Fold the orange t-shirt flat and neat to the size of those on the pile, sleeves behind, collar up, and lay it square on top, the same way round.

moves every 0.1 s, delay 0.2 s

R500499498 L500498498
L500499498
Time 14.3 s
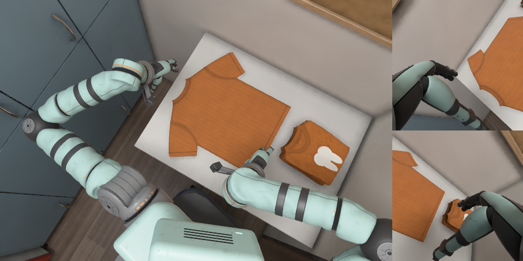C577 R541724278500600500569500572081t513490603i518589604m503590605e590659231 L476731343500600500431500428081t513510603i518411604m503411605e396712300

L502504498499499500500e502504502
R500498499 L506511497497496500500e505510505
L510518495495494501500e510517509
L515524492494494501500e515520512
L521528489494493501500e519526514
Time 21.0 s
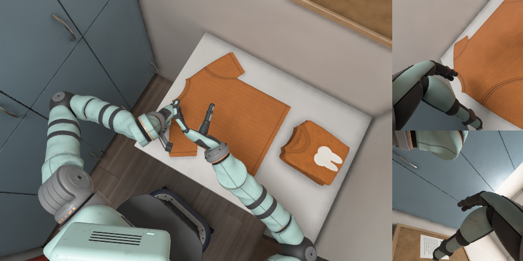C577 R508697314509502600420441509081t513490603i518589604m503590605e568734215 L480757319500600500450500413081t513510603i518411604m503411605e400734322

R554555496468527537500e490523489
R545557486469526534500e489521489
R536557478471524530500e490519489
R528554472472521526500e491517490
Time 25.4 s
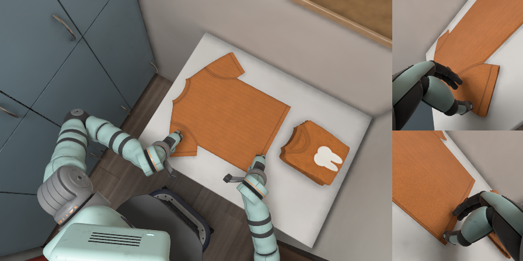C577 R551780282500600499551501586033t513517604i518562605m503562605e555760193 L482778300500600500450500413036t513485604i518436605m504436605e405750312

R499503499 L500505497
L499502498
R500499499
hold
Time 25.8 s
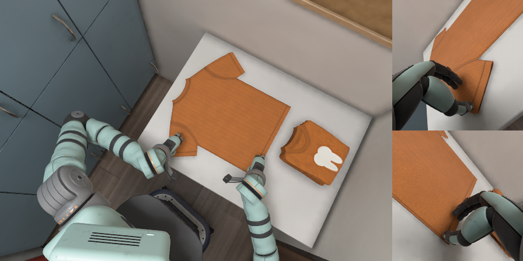C577 R551782282500600499551501586033t513517604i518562605m503562605e555761193 L482782299500600500450500413036t513485604i518436605m504436605e404751311

hold
L500499499
R500500500 L500501499
R500502500 L500503499
R500502500 L500504500
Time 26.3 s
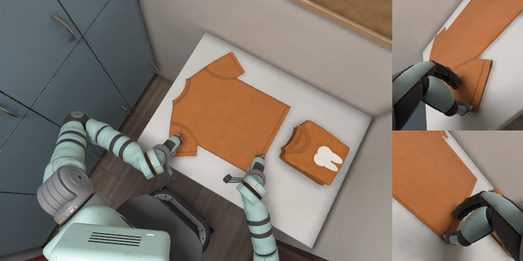C577 R551782282500600499551501586033t513517604i518562605m503562605e555761193 L482782299500600500450500413036t513485604i518436605m504436605e404751311

R500501500 L500504500
L500503499
R500499499 L499502499
R500500499 L499502499
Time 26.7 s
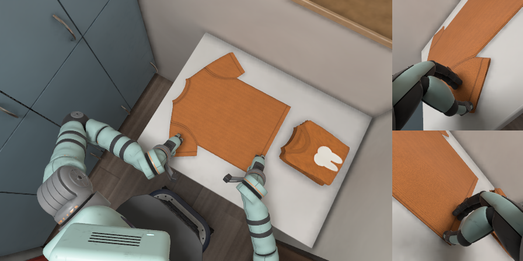C577 R551783282500600499550501586033t513517604i518562605m503562605e555761193 L482785299500600500450500413036t513485604i518436605m504436605e404751311

L500502499
R499500499 L500502499
hold
R500500500
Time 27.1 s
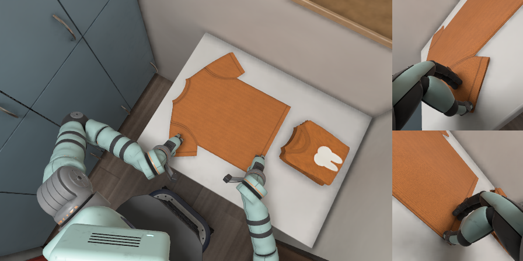C577 R551784282500600499550501586033t513517604i518562605m503562605e554761192 L482785299500600500450500413036t513485604i518436605m504436605e404751311

R500500500
L500501499
R500499499 Li500501501
Lt500500501m500500501
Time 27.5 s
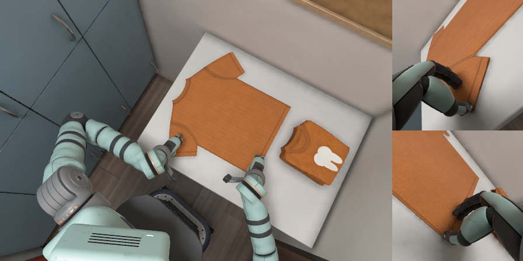C577 R551784282500600499551501586033t513517604i518562605m503562605e554761192 L482785299500600500450500413036t512485604i518436605m504436605e404751311

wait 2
R500501500
R500502500 Lt501500500
Li500500499
hold
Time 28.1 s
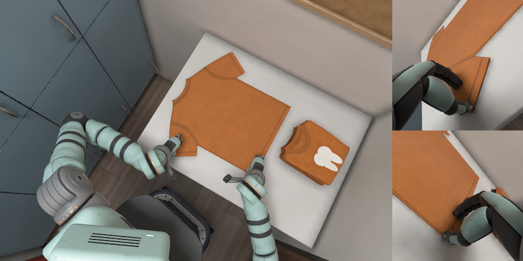C577 R551785282500600499551501586032t513517604i518562605m504562605e554761192 L482785299500600500450500413036t512485605i518437606m504437606e404751311

R499500499
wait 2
R500501499
hold
Rm500500501 Li501500500m500500499
hold
Lt501500500
Rt500502500i500498500m500497500 Lt501497499i500502500m500502500
R500501500t500504500i500496500m500495500 L500501500t500495500i499504501m500504501
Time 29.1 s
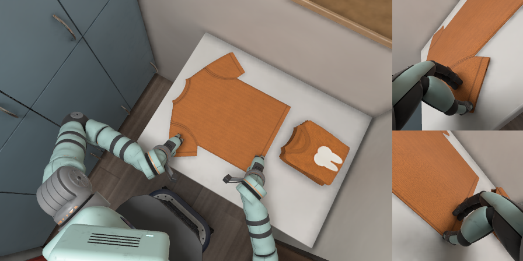C577 R551785282500600500551500586033t513517604i518562605m503562605e554761192 L482785299500600500450500413036t513485605i518437605m504437605e404751311

R501501501i500496500 L501501501i499504500
R501501502t500503500i500496500m500495500 L501501502i500505500m500504500
Rt500503500i500496500m500495500 L501502502t500495500i500506500m500505500
R501501501t500503500i500496500m500496500 L501501502m500505500
R501501502t500503500i500496500m500496500 L501501502500500500500t500495500i500505500m500505500
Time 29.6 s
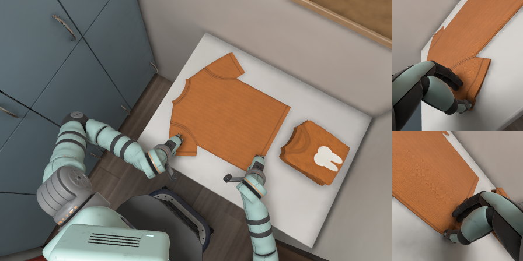C577 R551785283500600500551500586024t513521604i518558605m504556605e554761193 L483785299500600500450500413028t512482605i518441605m504441605e404751312

R501501502t500503500i500496500m500496500 L501502502t500495500i500506500m500505500
R501501501t500503500i500497500m500496500 L500501502t500495500i500506500m500505500
R501501501t500503500i500497500m500496500 L500501502t501495500i500506500m500505500
R501501502t500504500i500497500m500496500 L501501502t501494500i500506500m500505500
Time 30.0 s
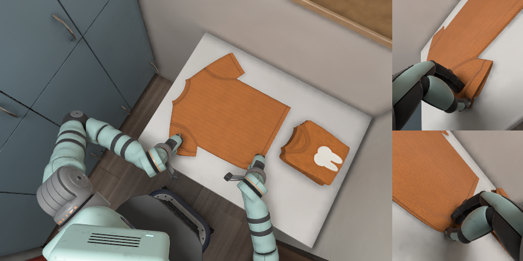C577 R552785284500600500551500586015t513524604i518553605m504551605e555760193 L483785300500600500450500413018t512478605i518447606m504447605e404750312

Ri500497501m500496501 L501501502t500494500i500506500m500505500
R501502501t500504500i500498501m500497501 L501501501t500494500i500507500m500505500
Rt500504500i500497500m500496500 Lt500494500i500507499m500505500
Rt500504500i500496500m500496500 L500502500t500494500i500507499m500505500
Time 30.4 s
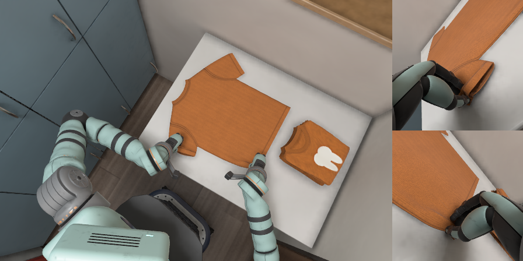C577 R553785285500600500551500586008t513527604i517548605m504546605e555760194 L484785302500600500450500413006t513472605i518454606m504453605e404750313

R499502499500500500500t500505500i500496500m500496500 Lt500493499m500505500
Rt499505500i500496500m500496500 L500501500t500497499m500506500
Rt499506500i500495500m500495500 Lt501490497i499505499m500503499
Rt500502499i500495499m500500499 Lt502477491i498513495m501506496
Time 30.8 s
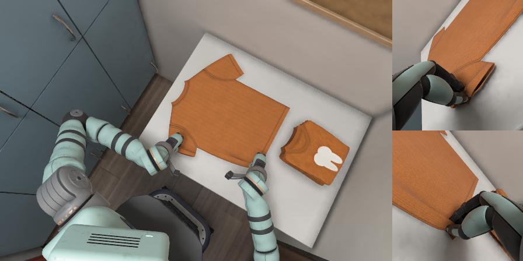C577 R553785285500600500550500586002t513529605i517544605m504543605e555760194 L484785302500600500450500413000t512469606i518458605m503458606e404750313

Ri500495499m500501500 Lt504466483i497520490m501509493
Rt501518494i499491496m500494497 Lt505463480i498522488m501511493
R500502499t503530487i498484492m501490495
Rt505538480i497478487m501487493
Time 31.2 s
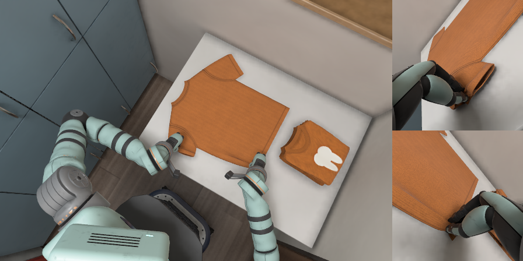C577 R553785285500600500550500586001t513529605i518542605m503543605e555760194 L484785302500600500450500413000t511469605i517459605m503459605e405750313

hold
Lt506464480
hold
L500500500
R500501500499500501500 L501496502
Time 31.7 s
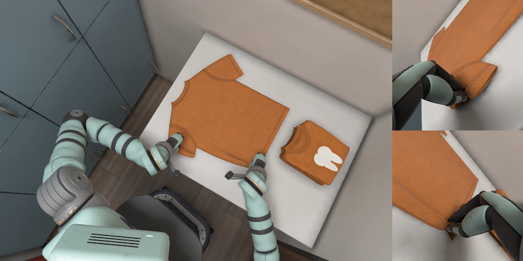C577 R553785285500600500550500586000t513530605i518542605m504541605e555760194 L484785302500600500450500413000t511468605i517459605m503459605e405750313

R500499501498500501500 L503491505499500501500
R501498501497500501500 L504486508498500501500
R501496501497500502500 L505484509498500501500
R500494501496500502500 L506482510498500501500
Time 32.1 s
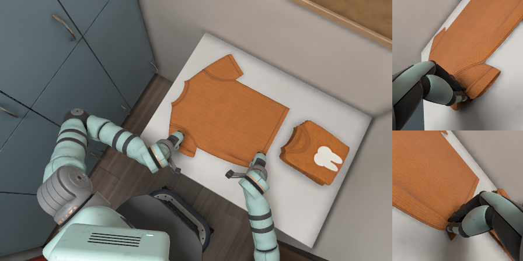C577 R553785285499600497550503586000t513530605i518542605m504541605e555760196 L485782304499600498450498413000t511468605i517459605m503459605e406749314

R501494501496500502500 L506481511498500501500
R502495502496500503500 L507482513498500502500
R502495503495500503500 L509483514497500502500
R502496504494500503500 L510483515496500502500
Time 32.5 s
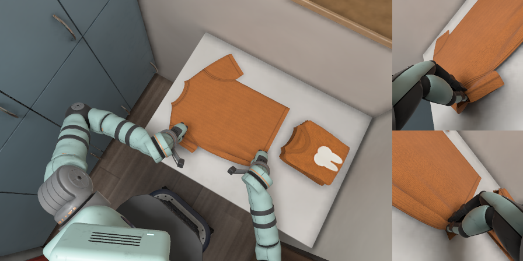C577 R553783286495599491550511586000t513530605i518542606m504541605e555758200 L488774309497600495450494414000t511468605i517459605m503459605e409745318

R502496504495500503500 L509484516496500502500
R502496503495500503500 L509485516496500502500
R502496503495500502500 L508486515496500503500t506464480
R502497503496500502500i497478488 L508488514496500502500
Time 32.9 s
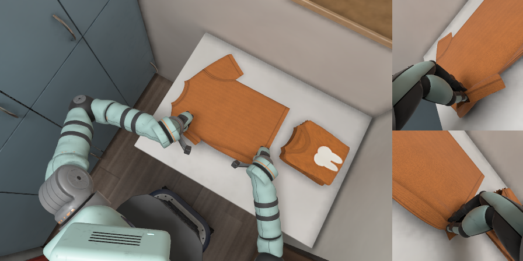C577 R554782288490598482549520585000t513530605i518542605m504541605e556755205 L492768316493599488450486414000t511468605i517459605m503459605e414739322

R502497503497500502500 L507491512497500502500
R501497502497500502500 L506493510498500501500
R501498501498500501500 L505494507498500501500
L502496503
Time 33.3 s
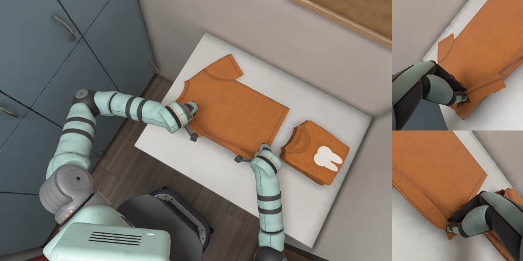C577 R555781290487596477549527583000t513530605i518542606m504541605e556753209 L496764322490598483451480415000t511468605i517459605m503459605e417735325

hold
hold
hold
hold
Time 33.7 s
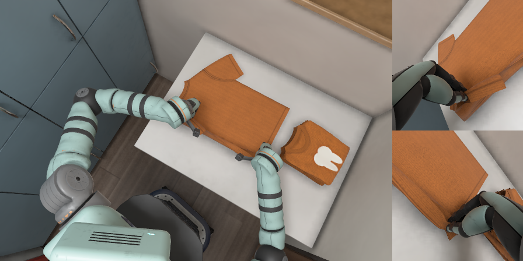C577 R555781290487596476549527583000t513530605i518542606m504541605e556753209 L496763323489598482451479416000t511468605i517459605m503459605e418734325

hold
L499499499
hold
L500499499
L500499499
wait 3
R500498500498500501500 L502500503499500501500
R501498501497500502500 L504501507498500501500
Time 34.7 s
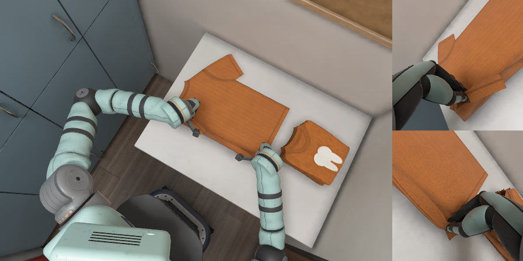C577 R555781290487596476549527583000t513530605i518542606m504541605e556753209 L496764323490598482451479415000t511468605i517459605m503459605e418735325

R501499502496500503500 L506502511497500502500
R501499503495500503500 L508504513496500503500
R502499503494500503500 L509506515495500503500
R503499503494500503500 L509507516494500503500
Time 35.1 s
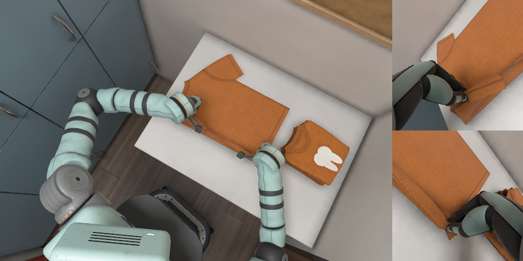C577 R556781291483594471548533581000t513530605i518542606m504541605e556751213 L498765327487597478451474416000t511468605i517459605m503459605e421734325

R502499503494500504500 L509508516494500503500
R502499503493500504500 L510509516494500503500
R503499503493500504500 L510511516494500503500
R502500504494500504500 L509512515495500503500
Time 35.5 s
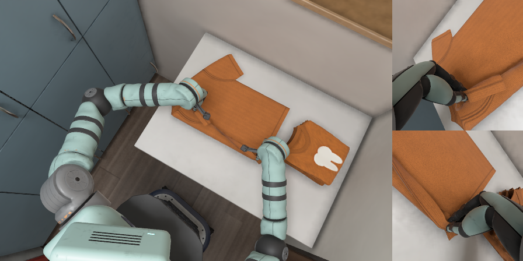C577 R557781292478590462545544578000t513530605i518542606m504541605e555747219 L502769335482593469453464419000t511468605i517459605m503459605e427735325

R502500503494500503500 L508513514495500503500
R502500502494500503500 L507513513495499503500
R501500502495500503500 L506513511496500503500
R501500502495500503500 L505512509497500502500
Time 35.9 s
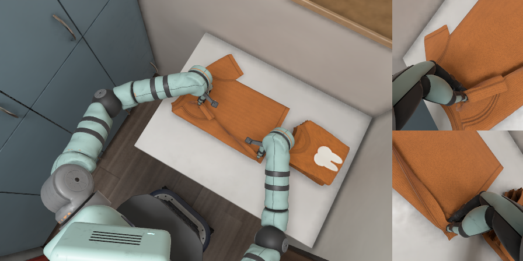C577 R558782294473584453543554572000t513530605i518542606m504541605e554742225 L507776341477589460455454423000t511468605i517459605m503459605e435735324

R501500501496500502500 L504510507497500502500
R501500500497500501500 L503507505498500501500
hold
L500499499500500500500
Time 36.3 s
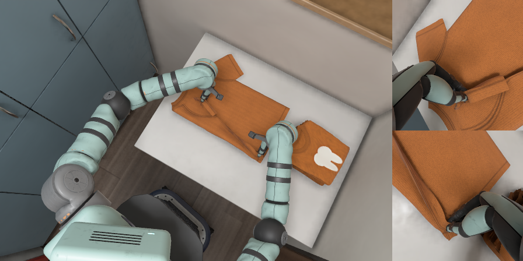C577 R558783295470579447540561568000t513530605i518542605m504540605e553739229 L509781345474585455457447426000t511468605i517459605m503459605e440735322

hold
hold
hold
hold
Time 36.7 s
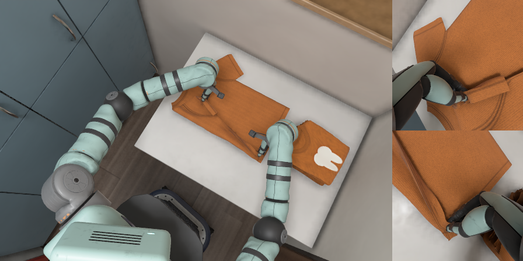C577 R559783295470579446540562568000t513530605i518542605m504540605e553739229 L509782346474585454457447427000t511468605i517459605m503459605e441735322

R499498499 L498499497
L497499494
L496498493
L497498494
R500498498500500501500 L498499496
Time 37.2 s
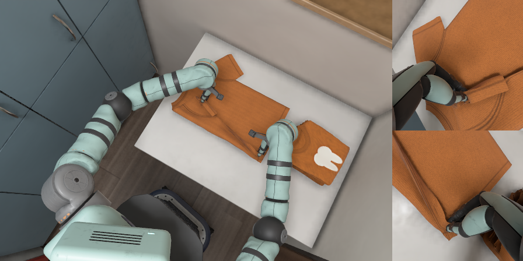C577 R558783295470579446540562568000t513530605i518542605m504540605e553739229 L508782344474585454457447427000t511468605i517459605m503459605e439736322

hold
hold
hold
Rt504533483i498481490m500492495 L500497499t505468483i498518490m501508495
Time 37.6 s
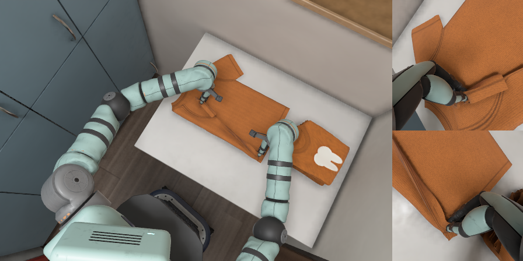C577 R559783295469578446540562568000t513530605i518542605m504540605e553739229 L508782344474585454457447427000t511468605i517459605m503459605e438736322

R500497499t501515493i499496497m499504499 Lt503486494i500503498m501496499
R501496501501500499500t500494499i500514500m499517501 L501496501501500500500t502508499i500485501m501483501
R502494503503500498500t500485499i500518500m499520501 L502494503502500499500t502517500i500481501m501480501
R503492506504500498500t500481500i500520499m500517500 L503492505502500499500t502521500i499481500m502483500
R504491507504500498500t500487500i500512499 L504490507503500498500t500514500i500487499m501490500
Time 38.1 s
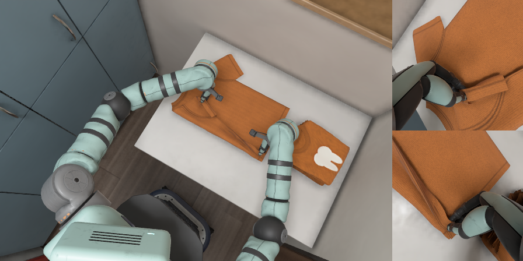C577 R559782296470580448541560569013t513528604i518552605m503554606e553738230 L508781345474586455457448426012t513472604i518449606m503446605e439735323

R505490507505500497500t500495500i500505500 L505489508504500497500t500505500i500495499m501496500
R505489507507500496500i500500501m500501500 L505488507505500497500m500499500e504499500
R504487507509500495500t500501500 L504487506507500496500
R504486507511500494500i500499500 L504486506509500495500
